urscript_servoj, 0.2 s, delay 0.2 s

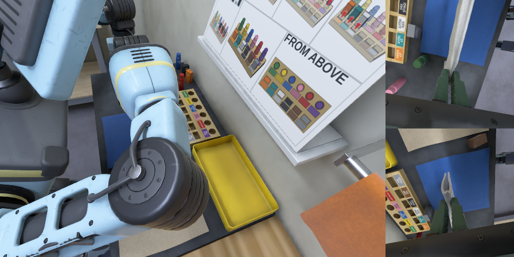R joints 152 14 -92 107 -62 80 2, 387 32 998, 0 14 -99, -100 0 0, 8. L joints 150 60 -90 125 -61 94 -22, 388 232 997, -1 -14 -99, -100 -1 1, 7. Torso joints 311. Base. Camera 348 -407 1440, 29 58 -77, 93 -35 9
servoj([2.6593, 0.2482, -1.5974, 1.8653, -1.0790, 1.3892, 0.0291]) # right
rq_move(236) # right
servoj([2.6204, 1.0505, -1.5672, 2.1817, -1.0728, 1.6437, -0.3799]) # left
rq_move(239) # left
set_torso([0.311])
set_base([0.000, 0.000, 0.0000])

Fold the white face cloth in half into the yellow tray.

servoj([2.6591, 0.2623, -1.5976, 1.8765, -1.0833, 1.3896, 0.0266]) # right
rq_move(237) # right
servoj([2.6198, 1.0390, -1.5659, 2.1823, -1.0767, 1.6388, -0.3692]) # left
rq_move(245) # left
